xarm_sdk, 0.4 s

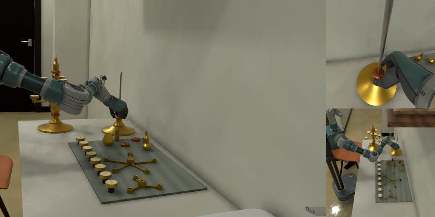R 699 -272 81, 45 23 -86, 46 -89 0, 25, tips 15 16 125, 16 68 126, 7 45 63, -10 43 56, -22 42 51. Base. Camera -601 -1403 495, 81 55 -20, 57 -82 7
arm.set_servo_cartesian([699.5, -271.9, 80.5, 179.9, -30.2, 27.3])
arm.set_gripper_position(225)
arm.move_thumb(15.5, 16.0, 124.5)
arm.move_index(15.5, 68.3, 125.7)
arm.move_middle(6.6, 44.6, 63.0)
arm.move_ring(-10.2, 42.5, 56.2)
arm.move_little(-21.9, 41.7, 51.0)
base.move(0.0, 0.0, 0.0)

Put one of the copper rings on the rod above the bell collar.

arm.set_servo_cartesian([693.5, -274.9, 97.4, 179.9, -30.0, 27.3])
arm.set_gripper_position(275)
arm.move_thumb(15.5, 11.4, 124.5)
arm.move_index(15.6, 74.2, 125.6)
arm.move_middle(6.6, 44.4, 63.1)
arm.move_ring(-10.7, 42.0, 55.9)
arm.move_little(-21.5, 41.6, 51.1)
base.move(0.1, 0.1, 0.0)
